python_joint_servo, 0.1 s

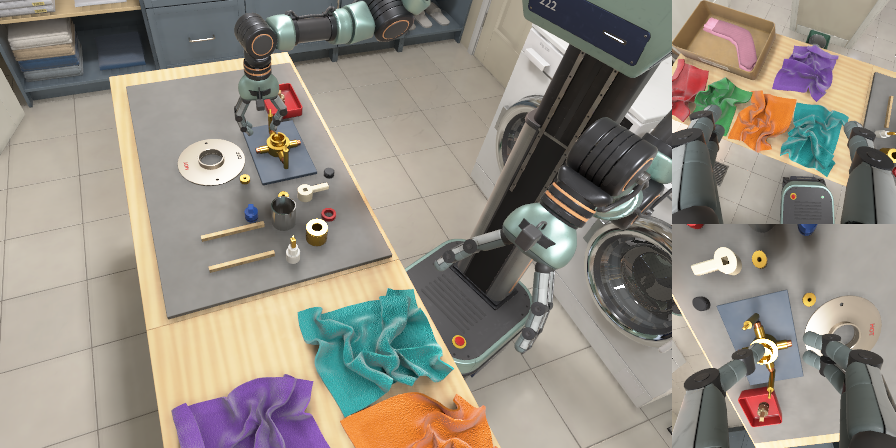R joints 24 27 70 25 -96 17, 529 -448 163, 0 0 -100, 89 -45 0, 41, tips 0 -29 146, 12 28 147, -12 28 147. L joints 24 0 113 0 -102 90, 604 238 379, 58 0 -82, 0 -100 0, 126, tips 0 75 145, 12 -74 147, -12 -74 147. Torso joints 891. Base. Camera 994 346 933, -43 -46 -78, -78 62 7
right.servo_j([0.425, 0.475, 1.215, 0.432, -1.672, 0.304])
right.gripper.move(0.041)
right.move_thumb(0.000, -0.029, 0.146)
right.move_index(0.012, 0.028, 0.147)
right.move_middle(-0.012, 0.028, 0.147)
left.servo_j([0.420, 0.004, 1.975, 0.002, -1.775, 1.572])
left.gripper.move(0.126)
left.move_thumb(0.000, 0.075, 0.145)
left.move_index(0.012, -0.074, 0.147)
left.move_middle(-0.012, -0.074, 0.147)
torso.move(0.891)
base.move(0.000, 0.000, 0.000)

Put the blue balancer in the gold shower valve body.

right.servo_j([0.556, 0.347, 1.118, 0.296, -1.693, 0.349])
right.move_thumb(0.000, -0.030, 0.146)
right.move_index(0.012, 0.028, 0.146)
right.move_middle(-0.012, 0.029, 0.146)
left.servo_j([0.419, 0.004, 1.977, 0.003, -1.776, 1.572])
